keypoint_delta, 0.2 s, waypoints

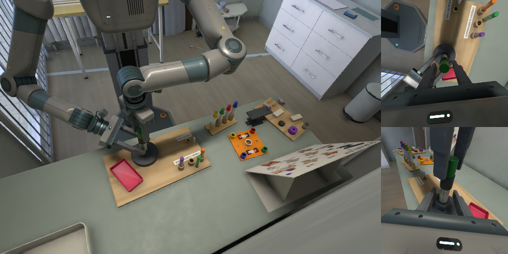R -131 754 455, 90 41 -17, -18 0 -98, 55. L -135 667 456, 0 100 0, 71 0 -71, 52. Base. Camera 847, 7 80 60, 100 -8 0

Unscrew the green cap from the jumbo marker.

R500500501492500460507500539 L500500500471500528528500471
